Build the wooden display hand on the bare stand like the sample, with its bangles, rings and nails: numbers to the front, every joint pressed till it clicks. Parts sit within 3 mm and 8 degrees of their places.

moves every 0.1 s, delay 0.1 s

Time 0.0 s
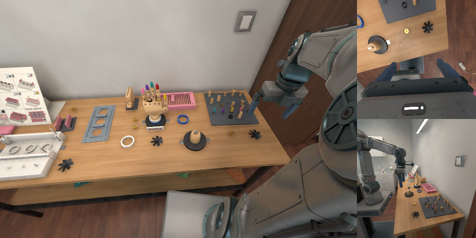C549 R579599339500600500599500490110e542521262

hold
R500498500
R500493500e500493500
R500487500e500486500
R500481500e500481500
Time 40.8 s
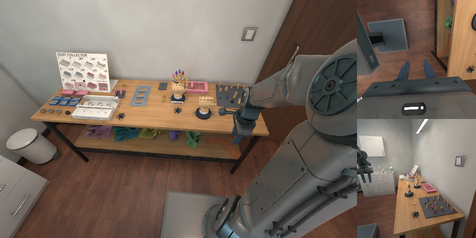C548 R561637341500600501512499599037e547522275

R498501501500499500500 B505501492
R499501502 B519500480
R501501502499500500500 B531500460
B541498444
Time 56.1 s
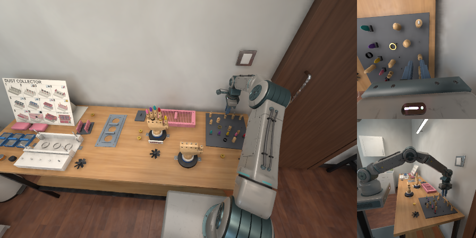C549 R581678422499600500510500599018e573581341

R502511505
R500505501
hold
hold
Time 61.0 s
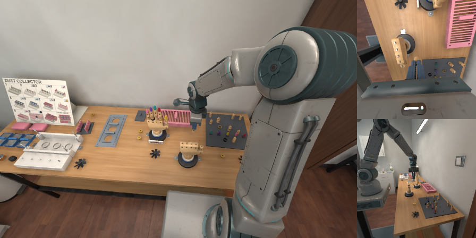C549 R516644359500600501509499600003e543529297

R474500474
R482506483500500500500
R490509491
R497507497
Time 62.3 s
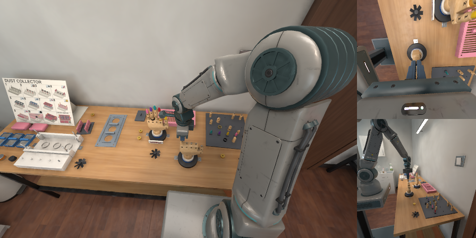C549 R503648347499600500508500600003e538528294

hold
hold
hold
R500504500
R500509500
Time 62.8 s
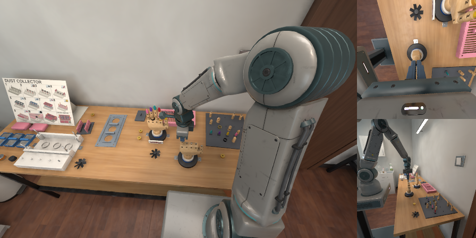C549 R503649347499600500508500600003e538528295

R500511500
R500514500
R500514500
hold
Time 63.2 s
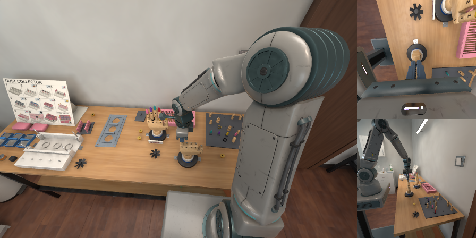C548 R503651348499600501508499600003e538529297

hold
R500507501
R500500501
R500499500
hold
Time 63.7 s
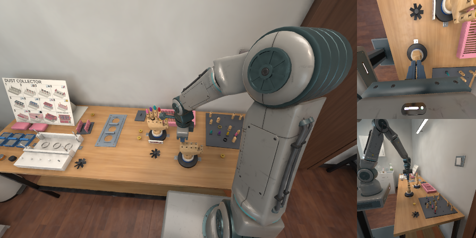C549 R504650347499600500508500600003e538528296

hold
R500498501500500500515
hold
hold
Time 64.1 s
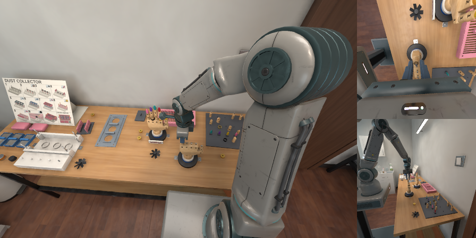C549 R503650347499600500508500600018e538528296

hold
R502497501
R506490504
R515488510
R526491518
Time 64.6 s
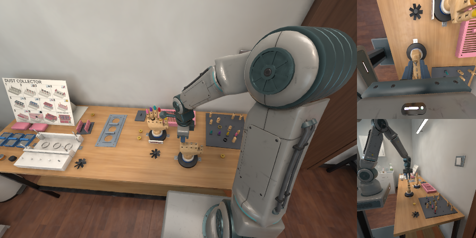C549 R505648348499600500508500600018e539528294

R535498525
R540503528
R541508528500501500500
R541510529
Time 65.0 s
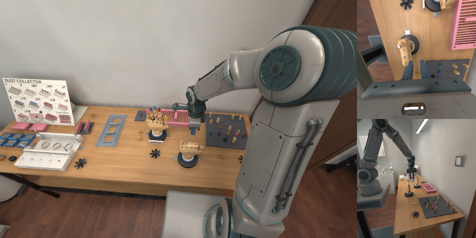C549 R518646358499600500508500600018e544529297

R541511529
R541512528
R540512528
R540512529
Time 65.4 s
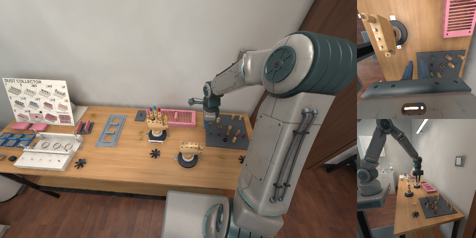C549 R536651370499600500509500600018e552534306

R541512528500501500500
R541512528
R540512529
R540512528
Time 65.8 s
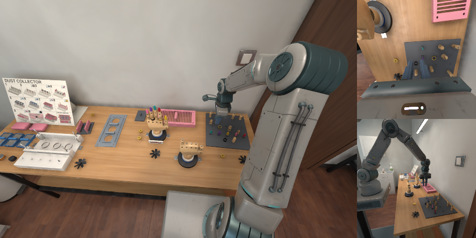C549 R554656383499600500510500599018e561542315

R540512528501501499500
R540512528
R540512529
R541512529
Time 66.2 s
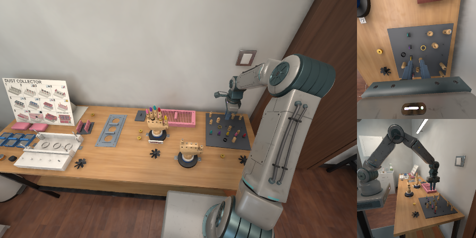C549 R572661395499600500511500599018e570552323

R541513528
R540513528
R539515528501501500500
R539517528
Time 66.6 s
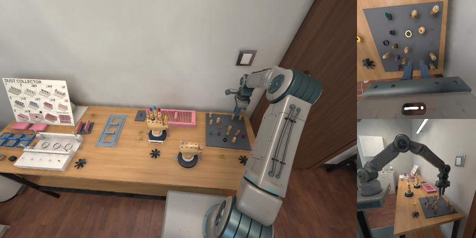C549 R590667408499600500511500599018e578566331

R535519525
R528519521
R519518515
R511515508
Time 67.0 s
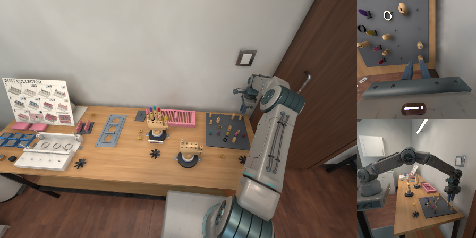C549 R605675418499600501512499599018e583585338

R505510503
R502504501
hold
R500500500
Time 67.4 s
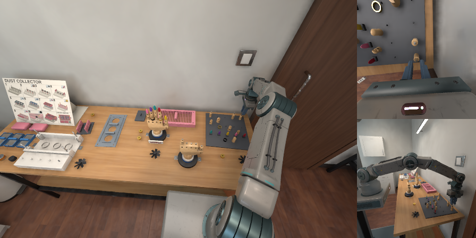C549 R608680420499600501512499599018e584592340

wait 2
R500507500
R499513500
R499513500
R500509500
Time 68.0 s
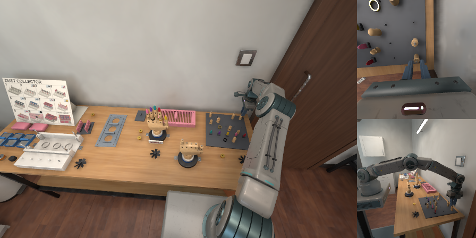C549 R608683420499600501512499599018e584593341

R500505500
hold
hold
hold
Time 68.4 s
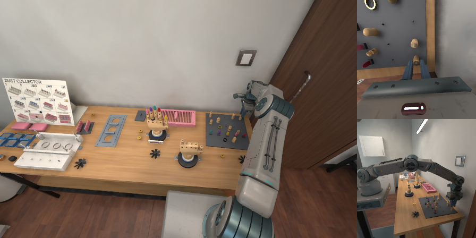C549 R608685420499600501512499599018e584595341

R500500500500500500482
hold
hold
hold
R500497500
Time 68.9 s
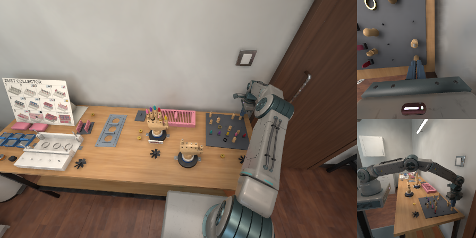C549 R608685421499600501512499599003e584595341

R500492500
R500489500
R500489500
R500491500
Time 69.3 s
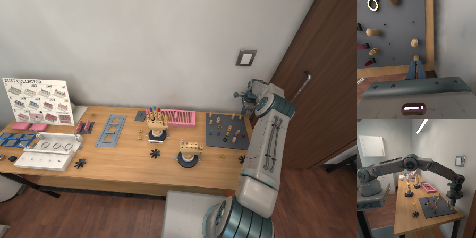C549 R608682421499600501512499599003e584593341

hold
hold
hold
hold
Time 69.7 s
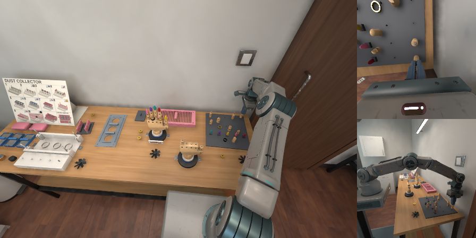C549 R608680420499600501512499599003e584592340

hold
R498492498
R494483494
R485476487
R477474480
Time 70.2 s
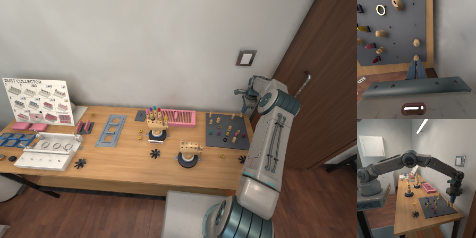C549 R606675419500600501512499599003e584588339

R470475473
R466478470
R463481469
R462482468499499501500
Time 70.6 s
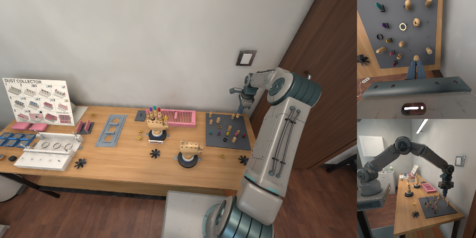C549 R592665407500600502512498599003e580567331

R463483468
R463484468e486468477
R462485468
R463484468500499500500
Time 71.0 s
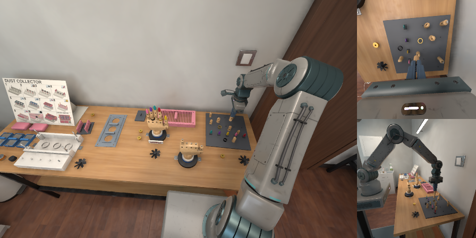C549 R576658393499600501511499599003e573552321

R463484468
R463484468
R463485468
R463485469499499501500
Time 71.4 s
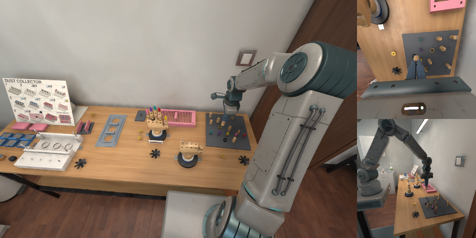C549 R560651379499600502510498599003e564539310

R463484468
R463484468
R462485468
R462485469500499500500
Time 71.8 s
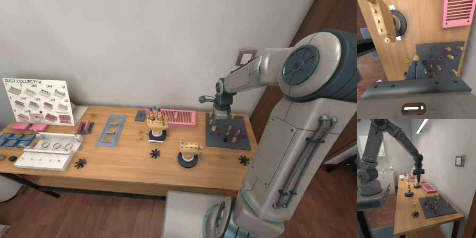C549 R543645365499600501509499600003e555531299

R463487468
R463490468
R467495472
R473500477
